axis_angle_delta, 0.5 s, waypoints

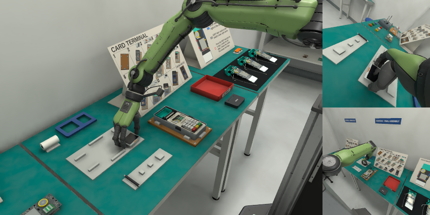R 352 -596 840, 0 1 -100, 99 12 0, 66, tips 15 6 125, 24 87 125, 6 87 125, -10 40 67. Base. Camera 804 -78 1443, -63 -52 -57, -64 77 0

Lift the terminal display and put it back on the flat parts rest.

position: 0.0 0.0 0.0; gripper: 5.3; thumb: 0.0 0.6 0.0; index: 0.0 -0.8 0.0; middle: 0.0 -0.7 0.0; ring: 0.0 0.0 -0.1
base: 0.0 0.0 0.0
